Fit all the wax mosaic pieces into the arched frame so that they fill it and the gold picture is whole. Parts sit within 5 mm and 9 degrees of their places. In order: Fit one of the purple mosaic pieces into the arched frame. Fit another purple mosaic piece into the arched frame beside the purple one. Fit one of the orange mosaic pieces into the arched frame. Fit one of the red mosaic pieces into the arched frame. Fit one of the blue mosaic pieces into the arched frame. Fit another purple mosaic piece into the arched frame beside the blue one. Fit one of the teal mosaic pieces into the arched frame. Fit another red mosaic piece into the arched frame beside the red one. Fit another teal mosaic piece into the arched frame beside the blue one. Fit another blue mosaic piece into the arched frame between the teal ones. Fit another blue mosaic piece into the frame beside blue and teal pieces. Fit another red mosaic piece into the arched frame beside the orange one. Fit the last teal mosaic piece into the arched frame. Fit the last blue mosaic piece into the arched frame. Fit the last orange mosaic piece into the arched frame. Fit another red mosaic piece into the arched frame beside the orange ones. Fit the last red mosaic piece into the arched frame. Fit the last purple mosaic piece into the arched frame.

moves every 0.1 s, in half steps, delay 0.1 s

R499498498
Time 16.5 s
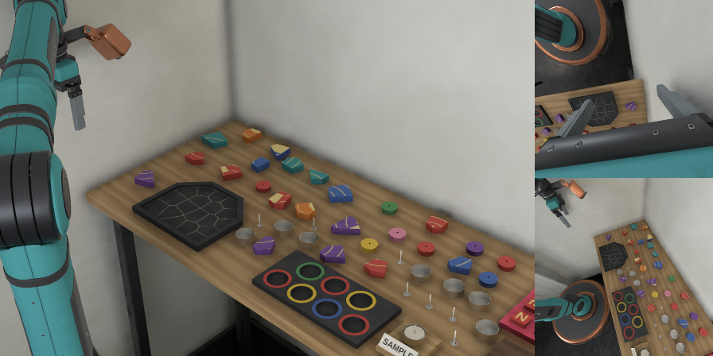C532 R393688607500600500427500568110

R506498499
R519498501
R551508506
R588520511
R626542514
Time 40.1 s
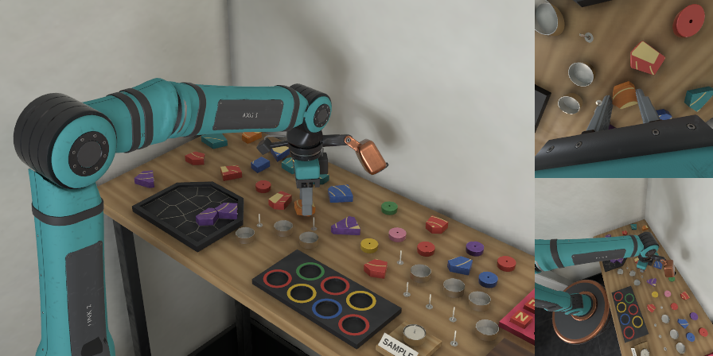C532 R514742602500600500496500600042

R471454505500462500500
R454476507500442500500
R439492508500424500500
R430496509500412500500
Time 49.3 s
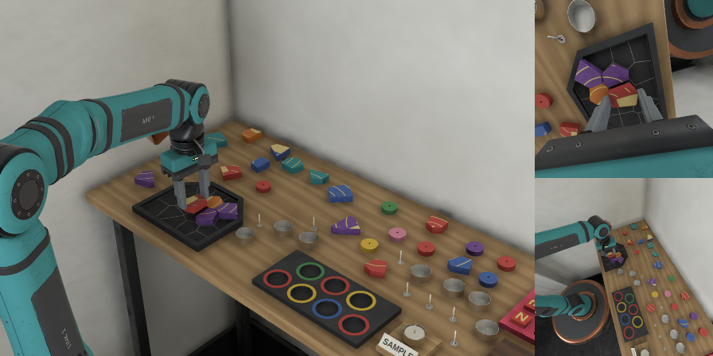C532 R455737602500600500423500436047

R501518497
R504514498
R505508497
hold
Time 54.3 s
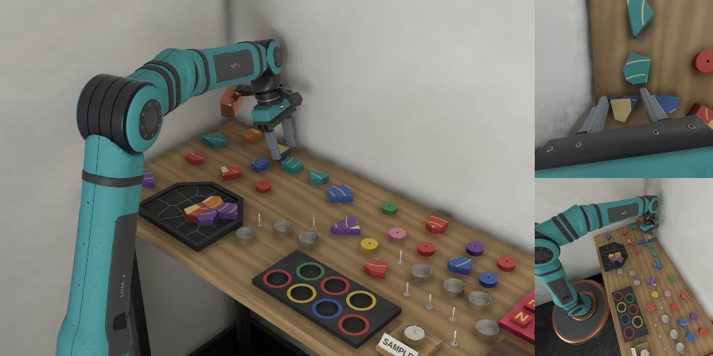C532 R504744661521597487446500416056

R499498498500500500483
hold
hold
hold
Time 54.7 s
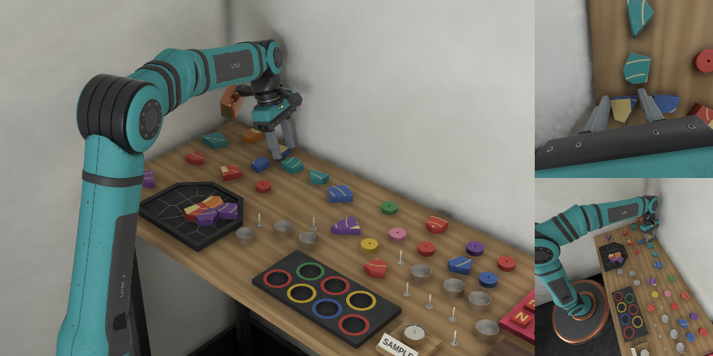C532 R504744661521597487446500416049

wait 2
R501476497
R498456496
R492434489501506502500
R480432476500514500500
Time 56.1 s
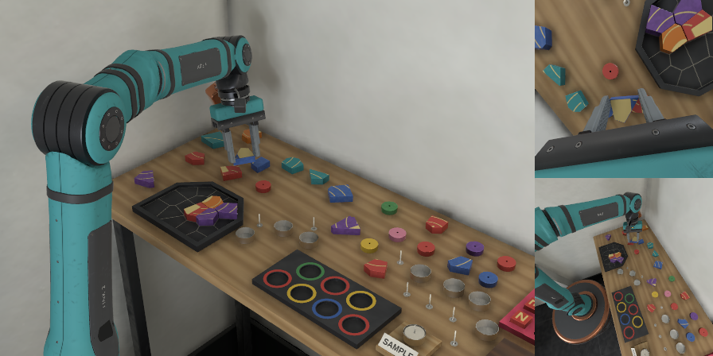C532 R479733635509597478406501466049

R392498385501580502500
R392498384499580503500
R390498385499582503500
R391498386498580501500
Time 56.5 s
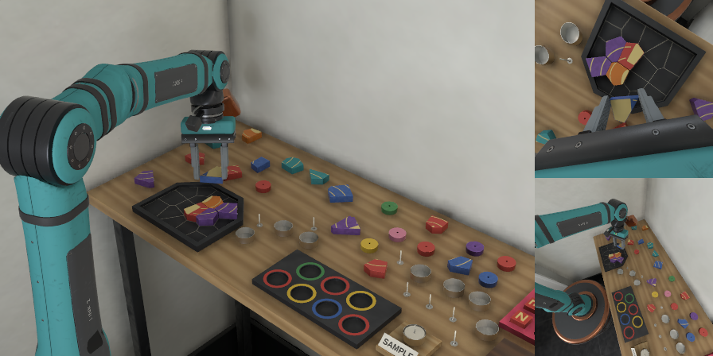C532 R461733616497597476401500512049

R396498392500576500500
R406500403500568500500
R430512424500554500500
R452524449500536500500
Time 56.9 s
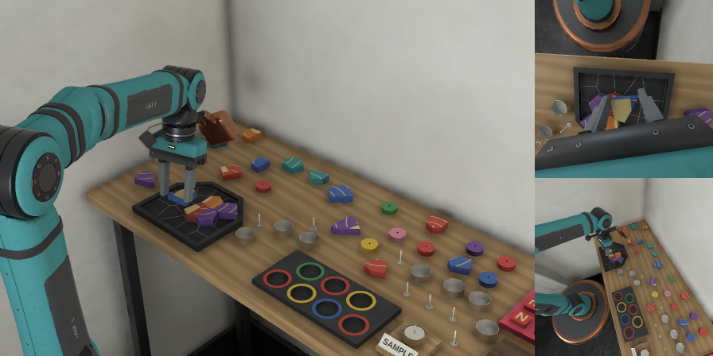C532 R444733599488597480415500552049

R477524474
R489514488
R496502497500502500500
hold
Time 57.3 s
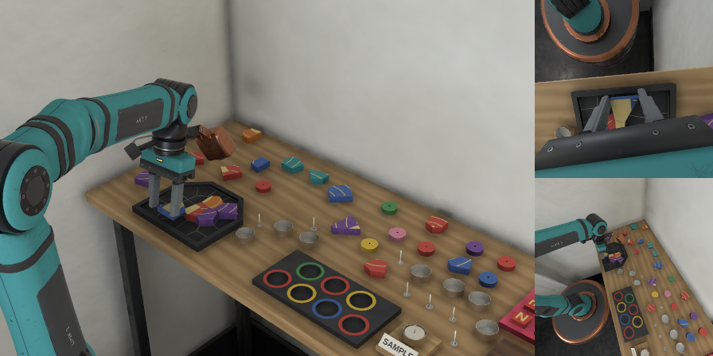C532 R440737594485597481421500562049

R499498498
hold
R499502498
R499512498
R499516498
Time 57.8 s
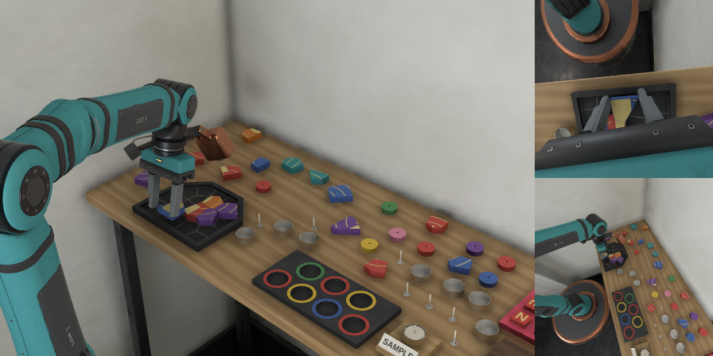C532 R440737594485597481422500562049

R502514499
R504512498
R504514498
R501516497
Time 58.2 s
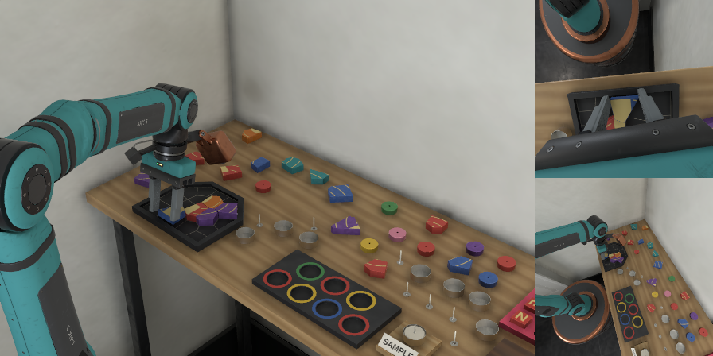C532 R440740594485597481422500562049

hold
R499504498500500500510
R499500498501500502506
hold
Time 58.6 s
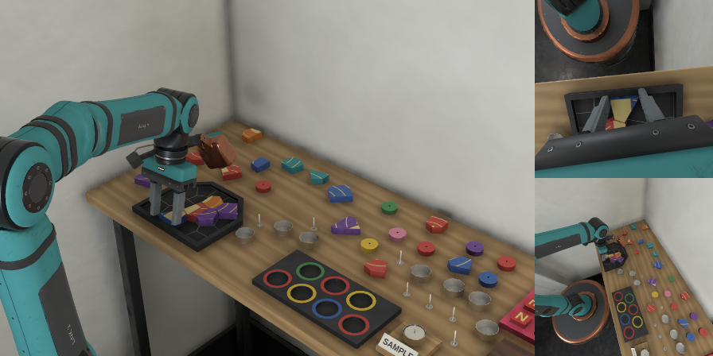C532 R440742594485597481422500562059

hold
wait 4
R497498499
hold
hold
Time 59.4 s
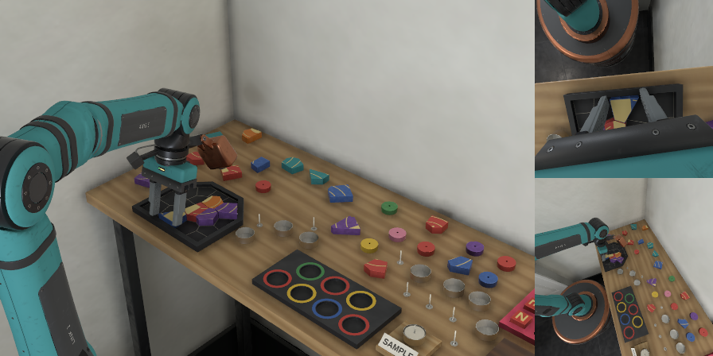C532 R440742594485597481422500562055

hold
R499480498
R502464499500500500510
R511460503500496500500
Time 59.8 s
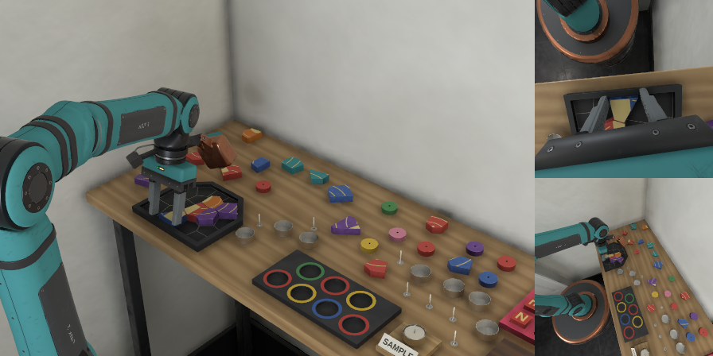C532 R440741594485597481422500562055

R526470511500492500500
R560486527501484497500
R594494540501476497500
R628498547502468499500
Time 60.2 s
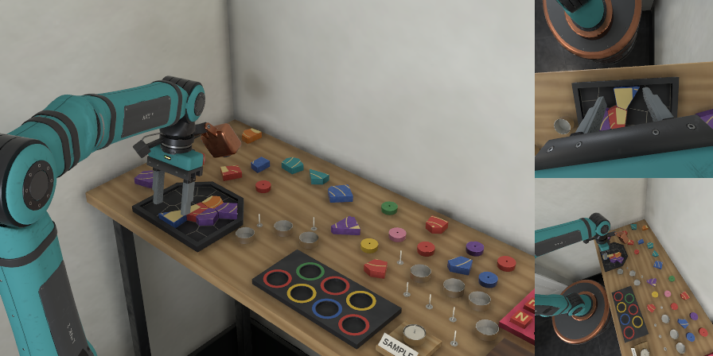C532 R445737597486597481418500558065

R647500545504464498500
R658498535505460497500
R663498523507458496500
R666498508509456495500
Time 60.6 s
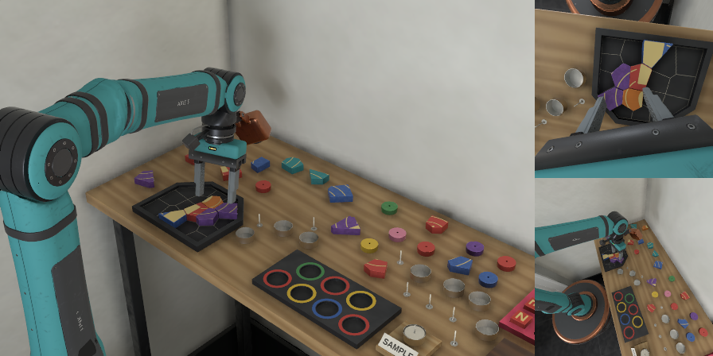C532 R469737604491598480408499540065

R667498494512456496500
R667498476513456495500
R663498462516456496500
R659498446518458495500
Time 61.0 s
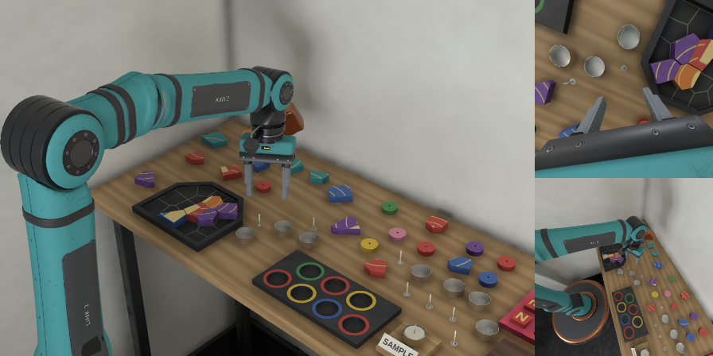C532 R497737604496599485401499516065

R654498435519458497500
R642500426517462498500
R626500425518466499500
R594502438513474500500
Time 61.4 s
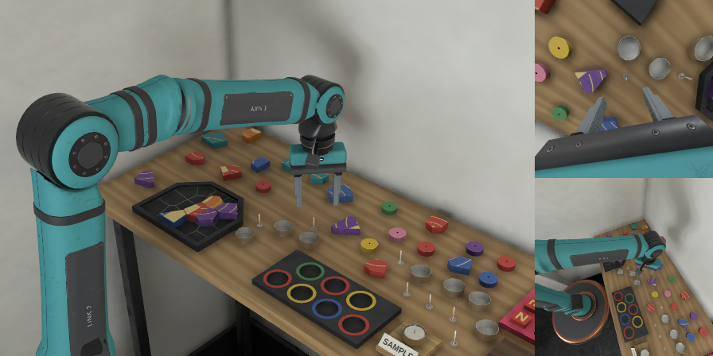C532 R522737594500600495400499492065

R560502456509484500500
R529502478504492498500
R510500490
hold
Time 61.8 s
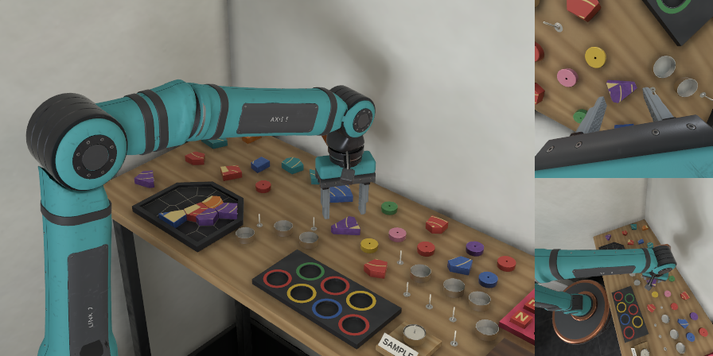C532 R533738587500600500402500483065

hold
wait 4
R496498502
hold
hold
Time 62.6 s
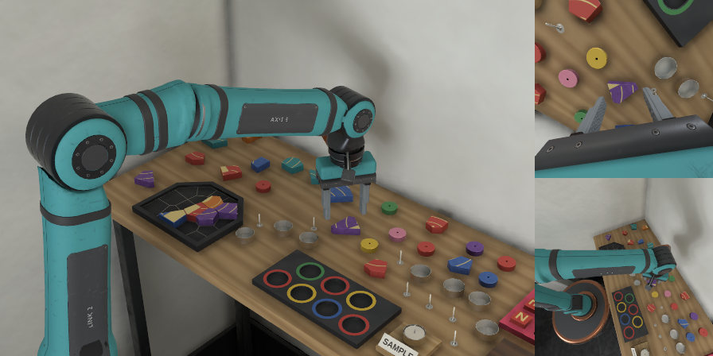C532 R533738586500600500402500483065

hold
hold
R499520498
R499540498
R499548498
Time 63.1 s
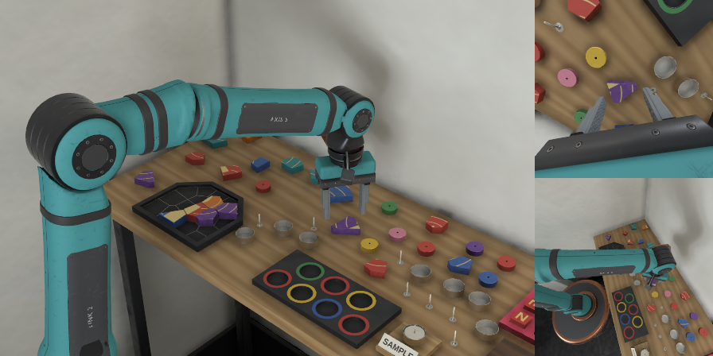C532 R532738587500600500402500483065

R499536498
R499516498
hold
hold
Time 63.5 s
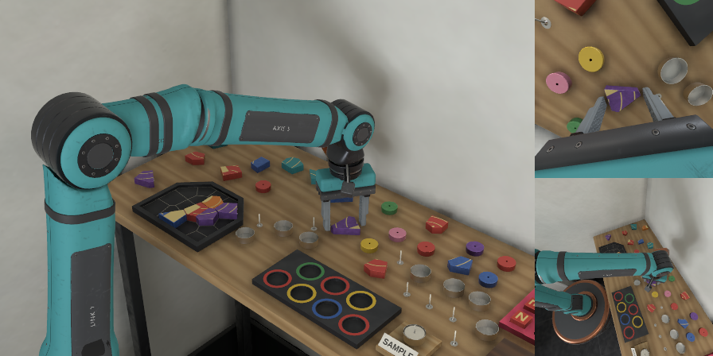C532 R533745586500600500402500483065

R497498499500498500479
hold
hold
hold
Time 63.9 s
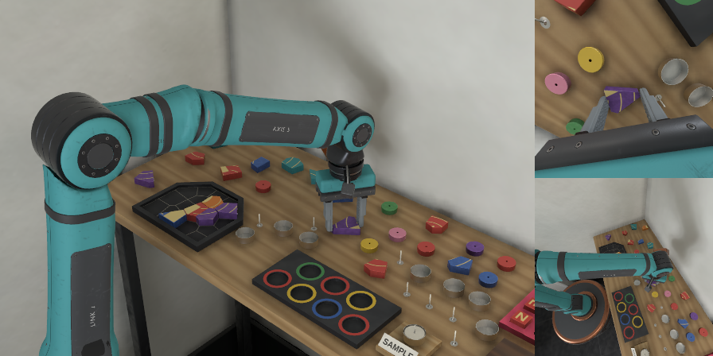C532 R533745586500600500402500482054

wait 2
R497478499
R496456502
R491438509
R481436524500498500500
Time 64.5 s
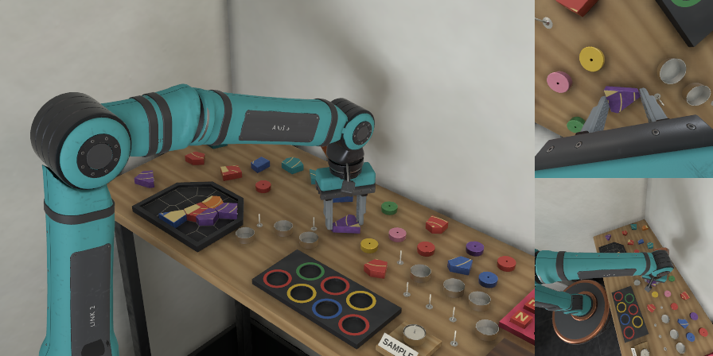C532 R532743586500600500402500482054

R455454552500496500500
R427476576500492500500
R395492591500488500500
R371496590500484500500
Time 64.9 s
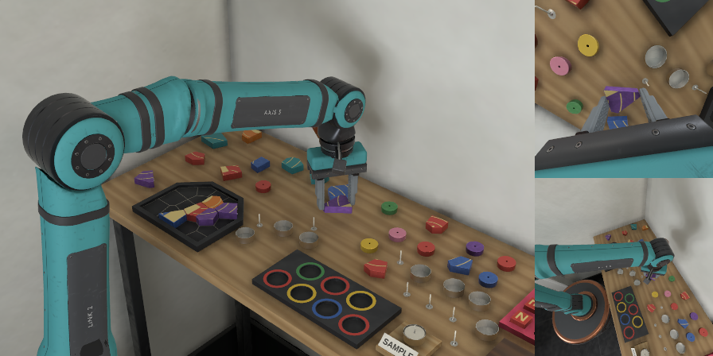C532 R527735593500600500402500480054

R351496574503484501500
R339496555503482501500
R331498532503482501500
R329498515501482502500
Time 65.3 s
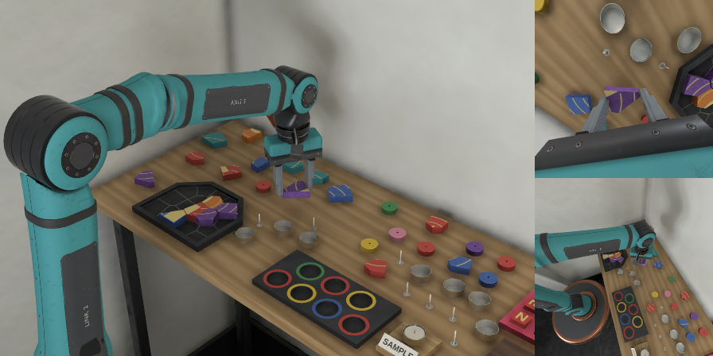C532 R504735606501600500404501471054

R327498500501484502500
R328500489501484502500
R327504482501484502500
R329508479501482502500
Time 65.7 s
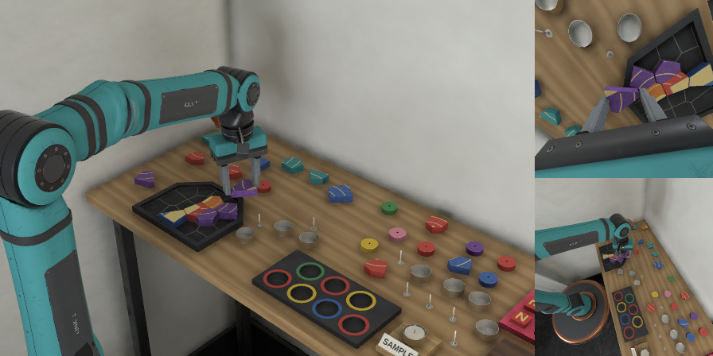C532 R476735608501600500408501462054

R336510479499484503500
R353512480499484503500
R388512486
R424510489501492502500
